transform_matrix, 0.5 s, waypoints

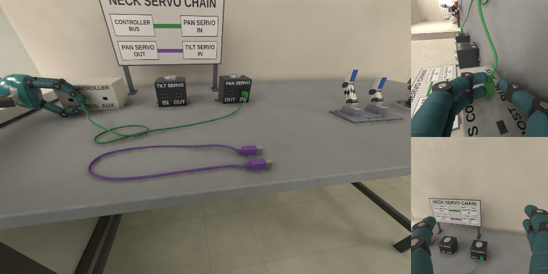R 518 -131 472, 83 56 -7, 56 -83 2, 126, tips 0 -75 146, 12 74 147, -12 74 147. L 512 483 55, 57 -78 -24, -4 26 -96, 16, tips 0 36 145, 12 3 142, -12 4 142. Base. Head 14 33. Camera 193 21 189, 81 20 -55, 24 -97 0
right matrix: 0.048 0.562 0.826 0.518 0.051 -0.827 0.559 -0.131 0.998 0.015 -0.068 0.472; gripper: 0.126; thumb: 0.000 -0.075 0.146; index: 0.012 0.074 0.147; middle: -0.012 0.074 0.147
left matrix: -0.818 -0.041 0.574 0.512 -0.563 0.265 -0.783 0.483 -0.120 -0.963 -0.240 0.055; gripper: 0.016; thumb: 0.000 0.036 0.145; index: 0.012 0.003 0.142; middle: -0.012 0.004 0.142
base: 0.000 0.000 0.000
head: 0.242 0.580

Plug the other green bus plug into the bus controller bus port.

right matrix: 0.048 0.562 0.826 0.518 0.051 -0.827 0.559 -0.131 0.998 0.016 -0.069 0.472
left matrix: -0.818 -0.047 0.573 0.511 -0.564 0.265 -0.783 0.483 -0.115 -0.963 -0.243 0.050; gripper: 0.021; thumb: 0.000 0.037 0.146; index: 0.012 0.002 0.141; middle: -0.012 -0.004 0.140
